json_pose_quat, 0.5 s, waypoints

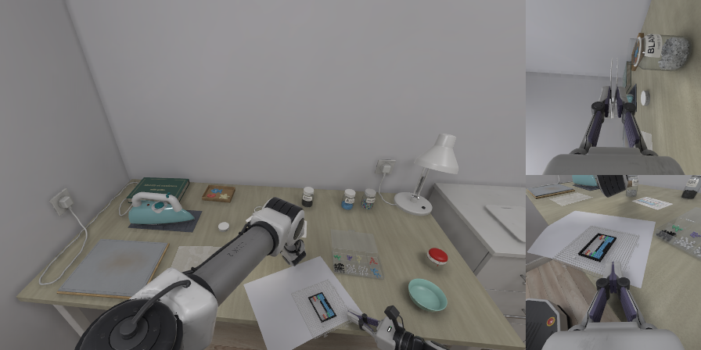R 571 196 21, -10 94 -34, 99 10 0, 0. L 558 652 112, 4 100 4, 1 4 -100, 11. Camera 112 72 791, 53 65 -54, 77 -64 0
{"right": {"position": [0.571, 0.196, 0.021], "rotation": [0.427, -0.546, -0.608, -0.386], "gripper": 0.000}, "left": {"position": [0.558, 0.652, 0.112], "rotation": [0.722, -0.692, 0.010, -0.019], "gripper": 0.011}}

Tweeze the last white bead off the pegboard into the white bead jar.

{"right": {"position": [0.571, 0.196, 0.018], "rotation": [0.422, -0.554, -0.605, -0.387]}, "left": {"position": [0.523, 0.500, 0.112], "rotation": [0.507, -0.850, -0.135, 0.057]}}
